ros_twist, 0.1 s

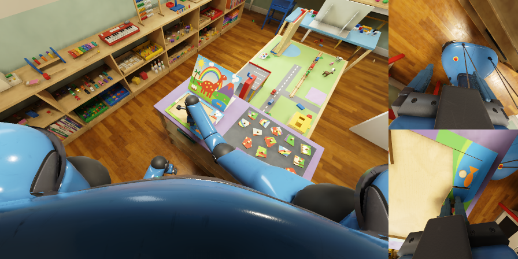R 534 67 814, 0 0 -100, -100 9 0, 12. L 215 190 726, 0 0 -100, 0 -100 0, 94. Base. Camera 94 7 1580, 46 5 -89, 11 -99 0

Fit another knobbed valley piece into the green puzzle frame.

right_twist: {linear: {x: -0.008, y: -0.005, z: -0.012}, angular: {x: 0.00, y: 0.00, z: 0.00}}
right_gripper: {position: 0.000}
left_twist: {linear: {x: 0.000, y: 0.000, z: 0.000}, angular: {x: 0.00, y: 0.00, z: 0.00}}
left_gripper: {position: 0.094}
cmd_vel: {linear: {x: 0.000, y: 0.000}, angular: {z: 0.00}}
